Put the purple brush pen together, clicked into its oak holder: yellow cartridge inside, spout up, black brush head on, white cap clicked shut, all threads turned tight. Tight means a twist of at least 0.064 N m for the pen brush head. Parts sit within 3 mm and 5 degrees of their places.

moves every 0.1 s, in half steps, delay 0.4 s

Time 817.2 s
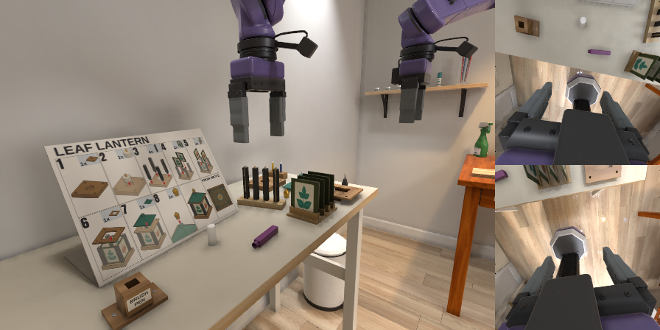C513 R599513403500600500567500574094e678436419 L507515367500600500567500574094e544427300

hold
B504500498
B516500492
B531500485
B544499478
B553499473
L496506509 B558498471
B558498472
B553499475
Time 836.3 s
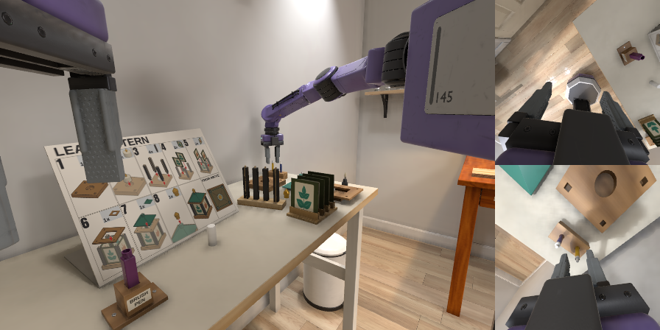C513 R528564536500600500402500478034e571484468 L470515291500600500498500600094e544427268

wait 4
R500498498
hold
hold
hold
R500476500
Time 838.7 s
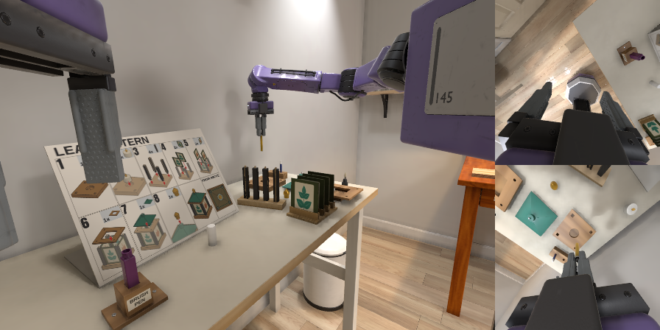C513 R513527499499600501402500479008e592484471 L470515291500600500498500600094e544427268

R441478343
R439482343
R439486341
R439490341e412464474
R439492341
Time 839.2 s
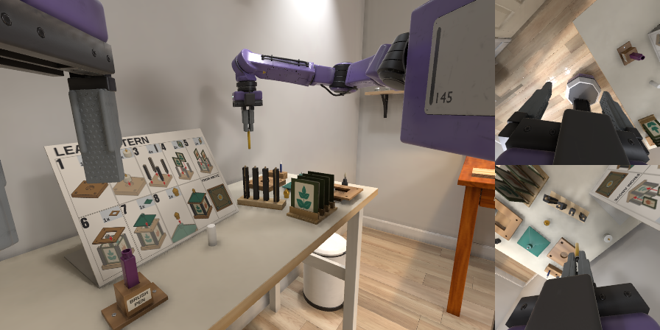C513 R500520468500600501402500479008e585480471 L470515291500600500498500600094e544427268

R439496341
R439498341
R441502341
R441504341e398472426
R441508341e397478414
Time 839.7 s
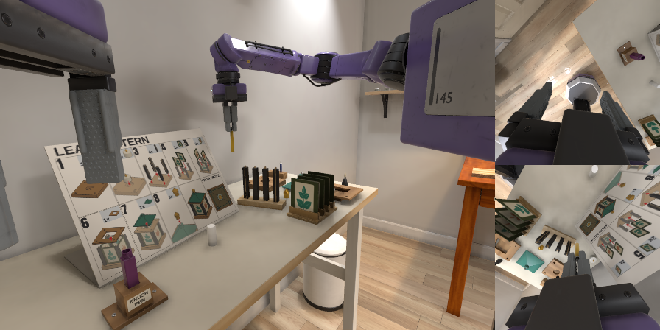C513 R487517436500600501402500479008e567472467 L470515291500600500498500600094e544427268

R439512341e401486405
R439516341e405490394
R441520341e411496384
R441522343e420502376
R441528343e428512366
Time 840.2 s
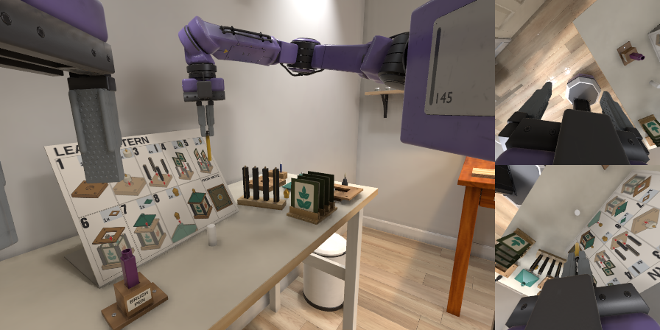C513 R474517404500600501402500479008e546464453 L470515291500600500498500600094e544427268

R441534345e436522356
R442546347e446534348
R445556352e459546341
R453566371
R463570396
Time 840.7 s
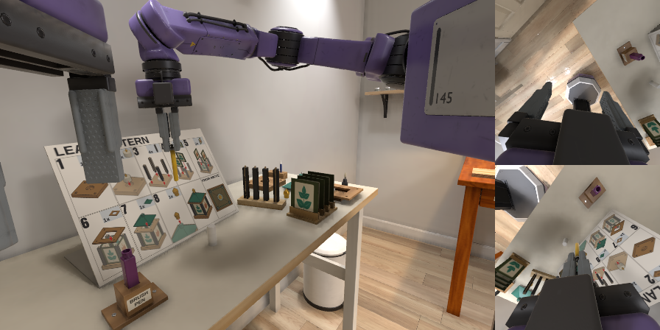C513 R461521373501600501402501479008e527463429 L470515291500600500498500600094e544427268

R477564431
R487554460
R494536483
hold
hold
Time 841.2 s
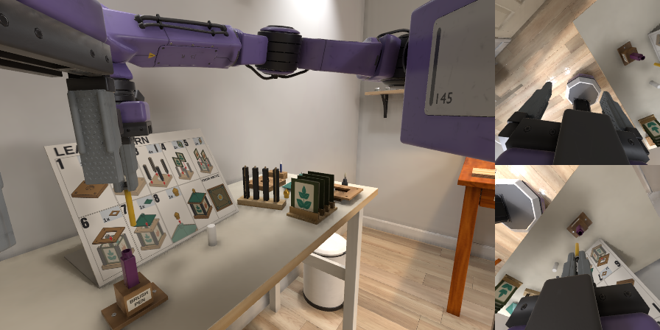C513 R451532346501600501402501479008e519472397 L470515291500600500498500600094e544427268

R502504498
hold
hold
hold
hold
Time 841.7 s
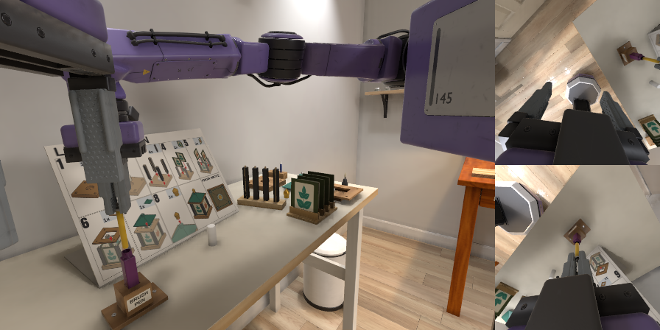C513 R450538343500600500402500479008e519476390 L470515291500600500498500600094e544428268

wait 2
R500504502
R501508504502498502500
R499514506
R501520504
R500532502500500500500
R500542500
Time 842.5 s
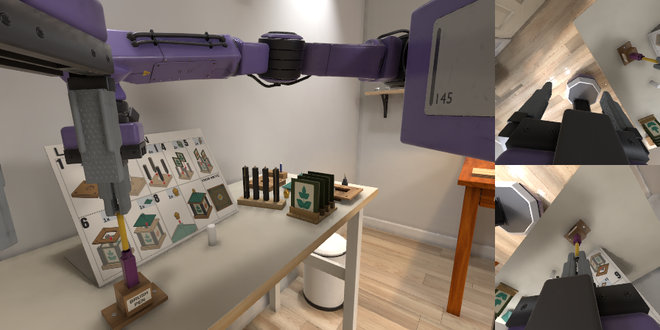C513 R450538343500600500402500478008e519477390 L470515291500600500498500600094e544428268

R500552500
R500554500
R500548500
R500540500
R500530500
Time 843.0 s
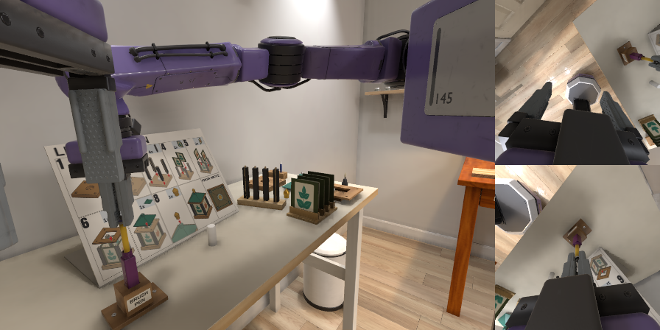C513 R450544344500600501402500478008e519479390 L470515291500600500498500600094e544428268

R500524500
hold
hold
R500502500
hold
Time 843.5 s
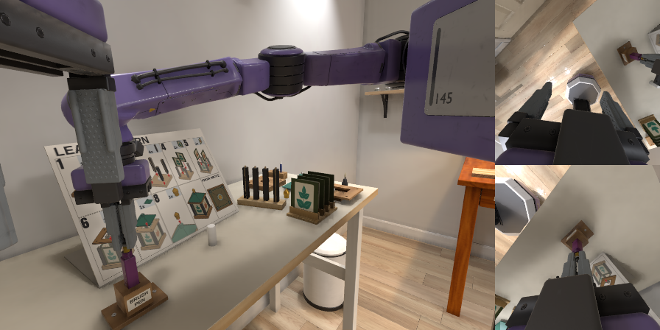C513 R450553344500600501402500478008e519483388 L470515291500600500498500600094e544428268

hold
hold
R500500500500500500522
hold
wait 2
R500486500
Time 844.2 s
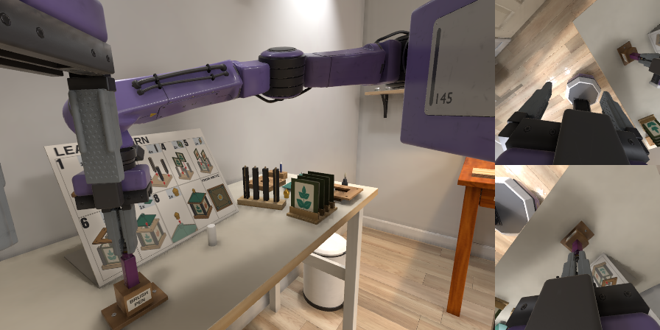C513 R450555344500600501402500478008e519484388 L470515291500600500498500600094e544428268

R500462502
R501440524500504500500e494470546
R504428565498510502503
R514432610499514504504
R532442638498518509500
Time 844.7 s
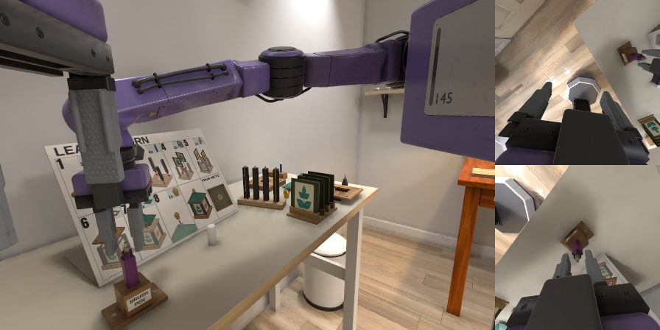C513 R450554344500600501402500478030e519484388 L470515291500600500498500600094e544428268

R555456650496518511500e542446691
R572466650495520515500
R583472646496522517504
R589478642496522521500e604478668
R594484639498522521500e617494652
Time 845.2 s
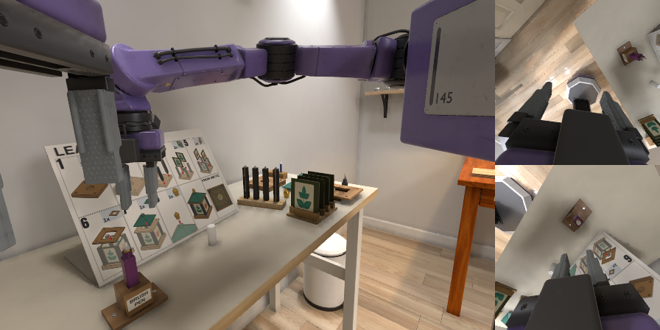C513 R452541361495600501401495486034e519474408 L470515291500600500498500600094e544427268

R596488639499522523500e633510641
R600492638501524522504e646522626
R603494635503526522500e655538607
R607496634506526519503
R609498632507526515500
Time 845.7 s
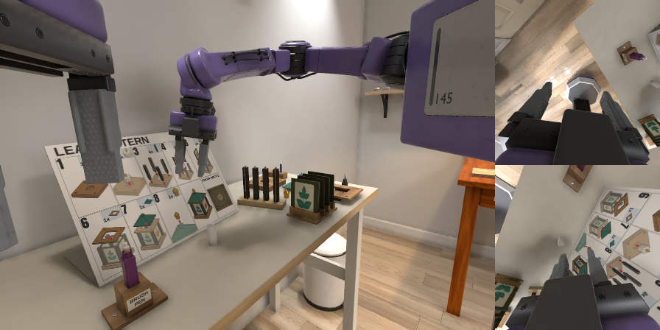C513 R469535391480598500402480501038e537467445 L470515291500600500498500600094e544428268

R611502631508526510500
R615506630510526506500
R618508628510528500504
R622510627509528496500
R626512624508528490500
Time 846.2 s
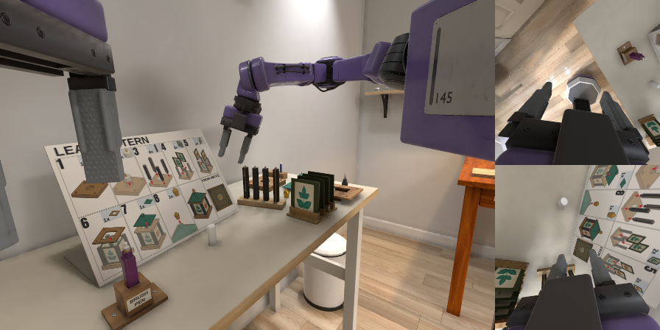C513 R491534419466594507408465518045e570475468 L470515291500600500498500600094e544427268

R629516623505528485500
R632520618502528479500
R636522616497528478500
R637524613495528477500
R639526609489526476500
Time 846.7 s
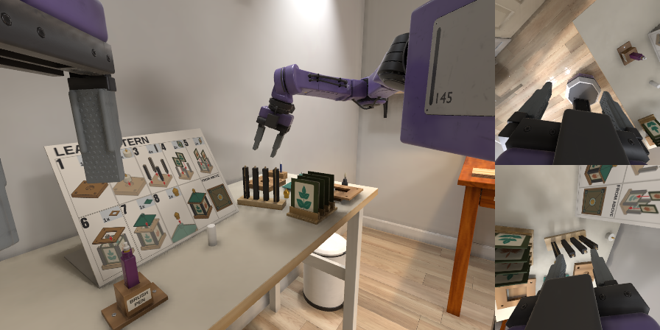C513 R515535445468593518413464533049e606492469 L470515291500600500498500600094e544427268

R642530604485524477500
R643534600481524480500e570508437
R636538589482522483500
R627540575482520485500e555454459
R614540563483518489500e547372480
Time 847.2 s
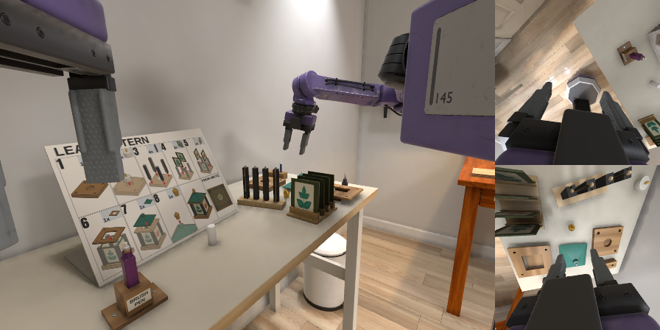C513 R543540469486597518416478550049e632499456 L470515291500600500498500600094e544427268

R603538551486516493500e529302492
R591536543491514496500e496286499
R586536536493512497500e475320497
R583540531496512499500e467370497
R586552520496512499500e472414496
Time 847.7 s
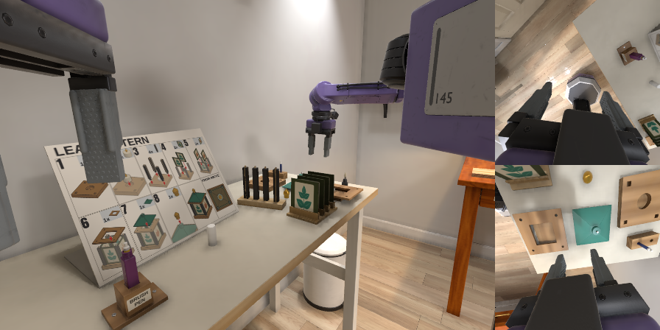C513 R569548485498600506423495564049e645493446 L470515291500600500498500600094e544427268

R584560508496512501500e483450496
R569556495498510500500e489474498
R547542490
R523524491500504500500
R509510494
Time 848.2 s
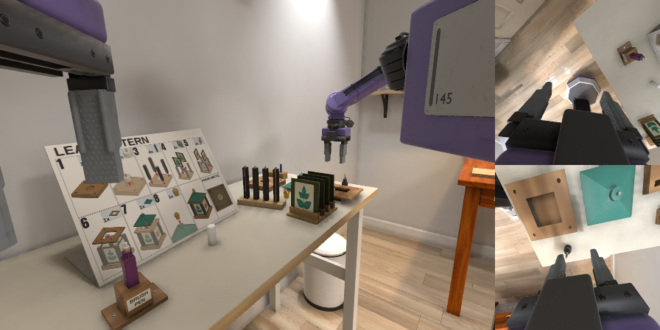C513 R587557491500600501429500571049e642459445 L470515291500600500498500600094e544428268

hold
hold
hold
R502516498e486496511
R503536497e474494522
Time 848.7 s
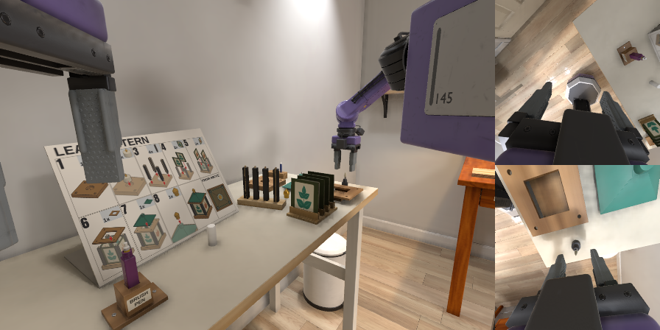C513 R595564490500600500432500573049e641456445 L470515291500600500498500600094e544427268

R503554497e461496535
R502564498e458502540
R502562500e462510539
R502554500e472518531
R502540500e480518523
R500530500e489516515
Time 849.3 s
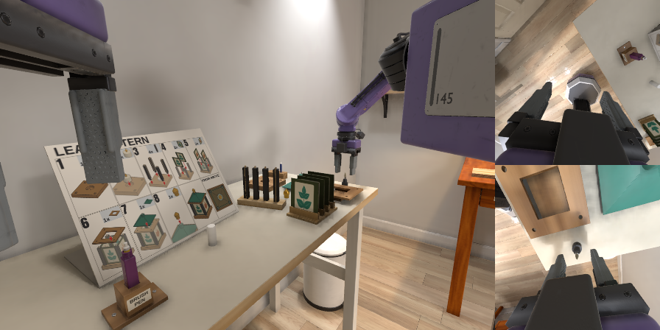C513 R595569489500600500432500574049e638455448 L470515291500600500498500600094e544428268

R500516500e495508507
Re500506502
hold
R500500500500500500460
R500500500500500500460
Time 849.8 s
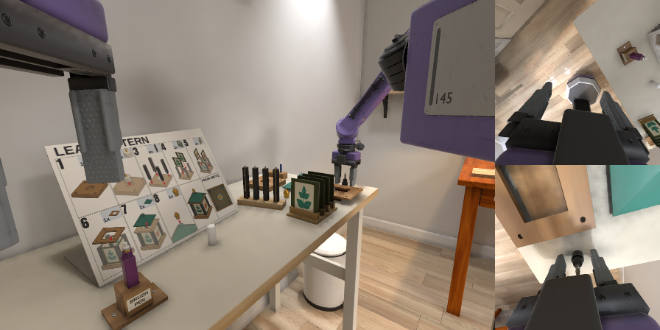C513 R595580489500600500432500573049e632458454 L470515291500600500498500600094e544427268

R500500500500500500460
R500500500500500500478
hold
hold
hold
